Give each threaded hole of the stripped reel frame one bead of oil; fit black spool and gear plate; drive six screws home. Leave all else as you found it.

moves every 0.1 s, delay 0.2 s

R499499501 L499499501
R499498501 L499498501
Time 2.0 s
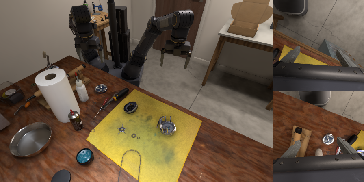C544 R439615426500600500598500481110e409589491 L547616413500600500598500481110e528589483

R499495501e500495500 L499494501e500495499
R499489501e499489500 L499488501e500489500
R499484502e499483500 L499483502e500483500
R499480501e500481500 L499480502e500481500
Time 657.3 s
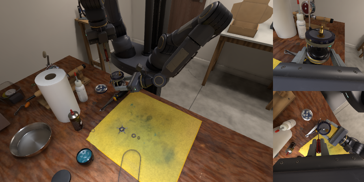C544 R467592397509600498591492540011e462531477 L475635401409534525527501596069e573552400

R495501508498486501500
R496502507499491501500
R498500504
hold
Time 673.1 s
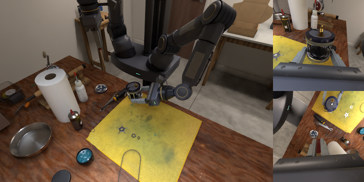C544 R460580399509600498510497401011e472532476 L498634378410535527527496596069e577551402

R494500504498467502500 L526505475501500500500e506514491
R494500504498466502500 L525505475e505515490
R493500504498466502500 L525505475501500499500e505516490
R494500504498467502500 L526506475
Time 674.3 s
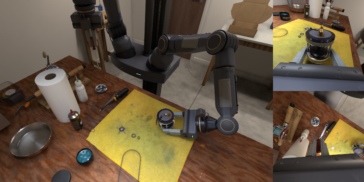C544 R453581402502600500600498505011e462531480 L531644345412536529528491596069e583572390

R497506504500480501500 L500503501
R498509503500488501500
hold
R499502502499498500500
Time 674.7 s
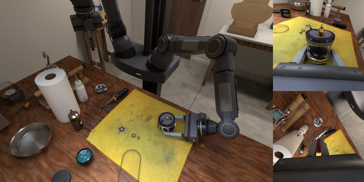C544 R451583402500600500591499541011e459530480 L532647344412536529528491596069e584576389

hold
R500499502
hold
hold
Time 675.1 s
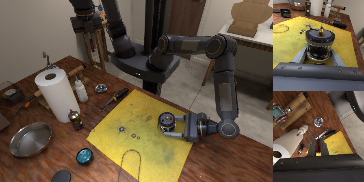C544 R451584403500600500590500544011e459530481 L532647344412536529528491596069e584576389

L500499501
L500500501
hold
hold
hold
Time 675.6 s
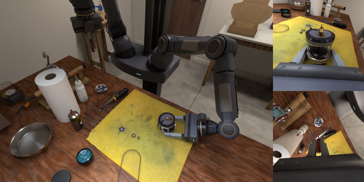C544 R451584403500600500590500544011e459530481 L532647344412536529528491596069e584577388

L499499502500500500524
hold
hold
L500499501
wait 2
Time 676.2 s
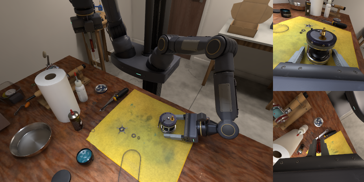C544 R451584403500600500590500544011e459530481 L532647344411536529528491596089e584577388

hold
hold
hold
L518489495
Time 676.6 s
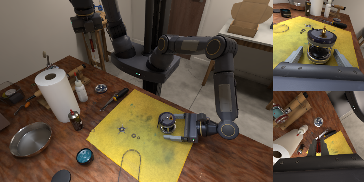C544 R451584403500600500590500544011e459530481 L532647344411536529528491596093e584577388

L535478490
L536467490
L523459494500500500496
L509453500500501501500
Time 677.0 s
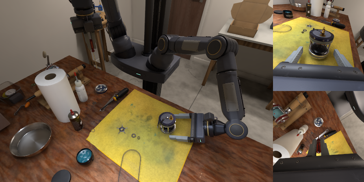C544 R451584403500600500590500544011e459530481 L540643341412536529528491596093e585577389

L497452507500501502491
L480462516500503503500
L467472524500504504493
L460484528501505505500
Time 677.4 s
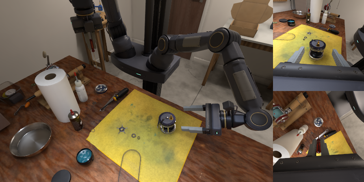C544 R451584403500600500590500544011e459530481 L545625341411535530528491595084e586569393

L458489529501505506492
L457491530501505506500
L457491530501504505492
L457490530501504505500
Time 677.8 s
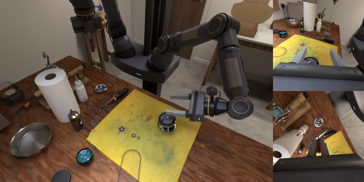C544 R451584403500600500590500544011e459530481 L529616351411529536535492593069e582559398

L458491530502505505493
L458491529501505506500
L457491530501505506492
L458490530501504505500e493498499
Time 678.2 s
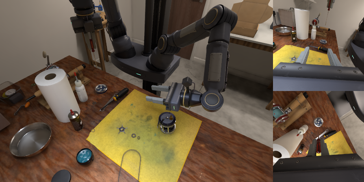C544 R451584403500600500590500544011e459530481 L511613364412521542542493591054e578554400

L458491529501504505493
L458491529501504506500
L458491529501504506492
L458491530501504505500
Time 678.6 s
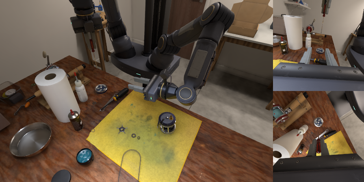C544 R451584403500600500590500544011e459530481 L492609376414513549549496587039e575553400

L459491529501504505495
L460491528501504505500
L461493527501503505500
L466495524500502503500
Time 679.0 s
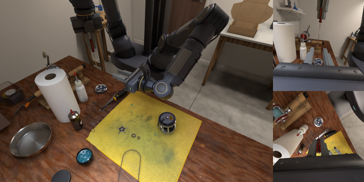C544 R451584403500600500590500544011e459530481 L474606388416505554554498584026e569553397

L472497521500501501500
L484499513
L495499505500500500497
hold
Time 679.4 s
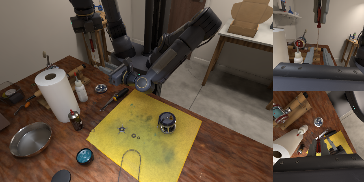C544 R451584403500600500590500544011e459530481 L459604398418500557557500582026e562555394

hold
hold
hold
hold
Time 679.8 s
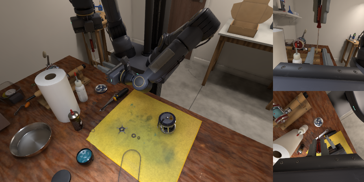C544 R451584403500600500590500544011e459530481 L457603399418500557557500582023e561555393

L492500505
L484501508
L483501510
L486500509
L492499507
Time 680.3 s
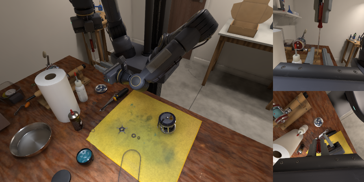C544 R451584403500600500590500544011e459530481 L453604401418500558558500582023e559556392

hold
hold
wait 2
L500500501500500500477
hold
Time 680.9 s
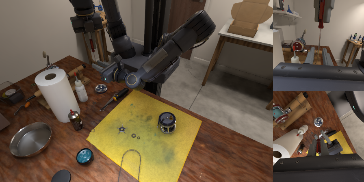C544 R451584403500600500590500544011e459530481 L450604403418500557557500582023e557557392

hold
hold
hold
hold
hold
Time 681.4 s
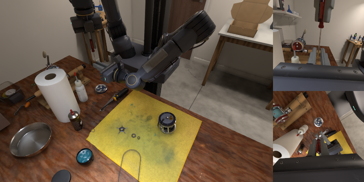C544 R451584403500600500590500544011e459530481 L450604403418500557557500582005e557557392

hold
R500499501500500500525
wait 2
L500499502
hold
R500500502
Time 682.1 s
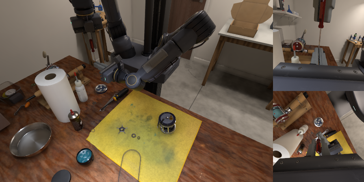C544 R451584403500600500590500544022e459530481 L450604403418500557557500582002e557557391

hold
hold
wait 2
R499478503
R496459507
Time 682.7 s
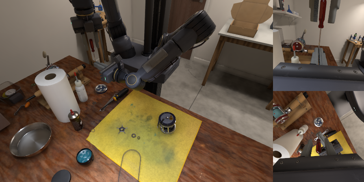C544 R451584403500600500590500544036e459530481 L450604403418500557557500582002e557557392

R486461519
R476478532
R470488540
R468493542
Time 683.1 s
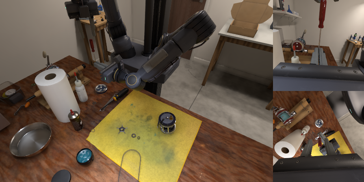C544 R447571408500600500590500544036e458530483 L450604403418500557557500582002e557557392

R468496543e488492535
R468497543e489494534 L500500500498500500500
R469496541e488496532 L499503494488500497500
R468496542 L498507486477501494500
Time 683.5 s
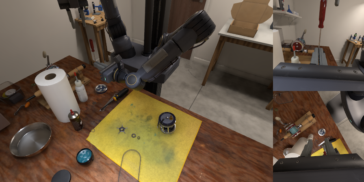C544 R434568425500600500590500544036e452525499 L450604403418500558558500582002e557557392

R469496541 L497509484473503492500
R471497540 L498509482472504492500
R482498525501500500500 L498509482473506492500
L499508481473507491500
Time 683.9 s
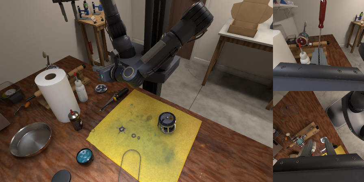C544 R420567443500600499590500544036e446524514 L449607397421526556561521576002e555551395

L500508482474508491500
L500508481474510491500
L500508481475511490500
L500508481475512489500
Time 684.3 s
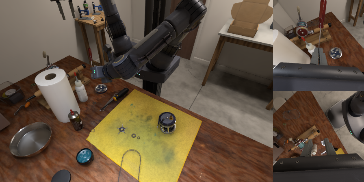C544 R417567446500600500590499544036e445525518 L449611388432556548572539556002e549546400

L501508481476514489500
L501507481478515488500
L502507481480515487500
L502507482482516487500
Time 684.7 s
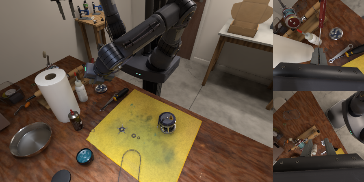C544 R417567447500600500590500544036e445525518 L449615379452581534587542525002e540544403

L502508482484516486500
L502510481484517486500
L501512483485516487500
L501516484486515487500
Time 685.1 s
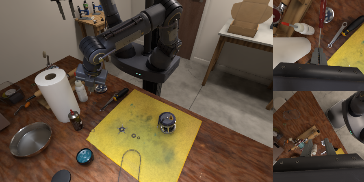C544 R417567446500600500590500544036e445525518 L449618371477595519597525493002e528546404

L501525486488512489500
L500534488490510491500
L500540493494506495500
L499543498498503498500
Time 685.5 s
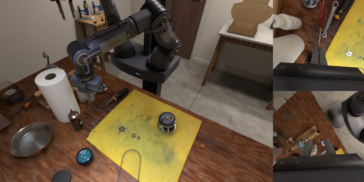C544 R417567447500600500590500544036e445525518 L449628364497600503595504470002e517551404

L500541501
L500534502
L501523501
L501513501
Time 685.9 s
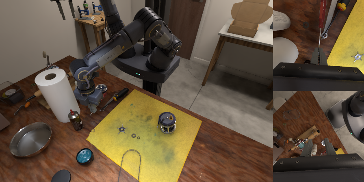C544 R417567447500600500590499544036e445525518 L449645362500600500594500466002e511557402

L501505501
hold
hold
hold
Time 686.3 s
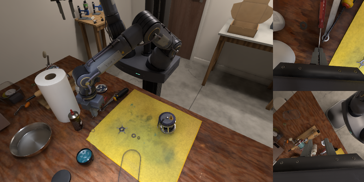C544 R417567447500600500590499544036e445525518 L449651363500600500594500466002e510560400

hold
L501499500
R502499500
hold
hold
hold
L501499501500500500512
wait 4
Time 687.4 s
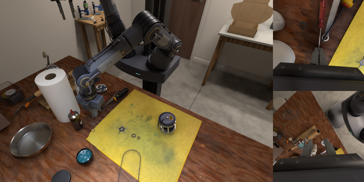C544 R417567446500600500590499544036e445525518 L449651362500600500594500466002e510560400

hold
hold
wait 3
L501487501e504497499
L502474500e507492502
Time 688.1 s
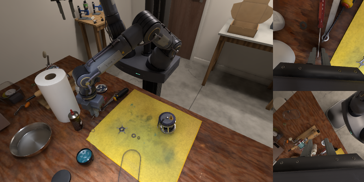C544 R417567446500600500590499544036e445525518 L449651362500600500594500466014e510560400

L505462500e510487506
L508455500500500500504
L511448501
L514448502500501500509
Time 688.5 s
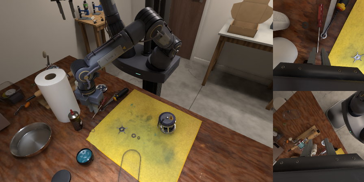C544 R417567446500600500590499544036e445525518 L450641362500600500594500466014e513556402

L521449506500502500500
L527455511500503500507
L534460516500504500500
L538465519500505500509
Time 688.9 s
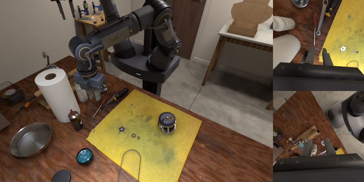C544 R417567446500600500590499544036e445525518 L456620363500600500594500465023e521547406

L541469521500506499500
L542470522500507499509
L542470523500506499500
L541471522501506500510
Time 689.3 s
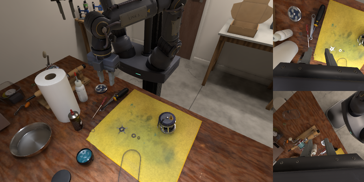C544 R417567446500600500590499544036e445525517 L471604371499600499591500458038e536536415

L542471523501506500500
L542471523500507500509
L542470523500507499500
L538473521501506499500
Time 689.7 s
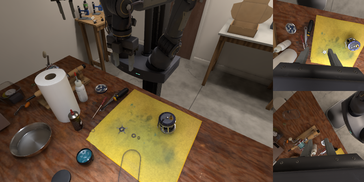C544 R417567446500600500590499544036e445525517 L489592380499600499587500450057e553529426

L524483513
hold
hold
L500500501500500500500
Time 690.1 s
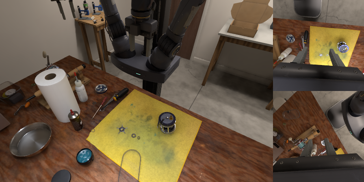C544 R417567446500600500590499544036e445525517 L504581388499600499582500443066e566527436

R501499502
hold
hold
hold
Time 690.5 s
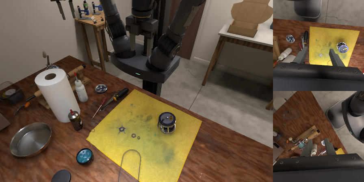C544 R417567446500600500590499544036e445525517 L504581388500600500582500443066e566527437

hold
hold
hold
hold
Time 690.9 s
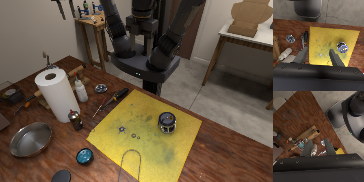C544 R417567446500600500590499544036e445525517 L504581388500600500582500443066e566527437

hold
hold
hold
hold
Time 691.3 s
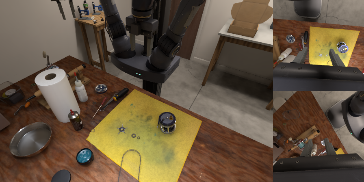C544 R417567446500600500590499544036e445525517 L504581388500600500582500443066e566527437

done
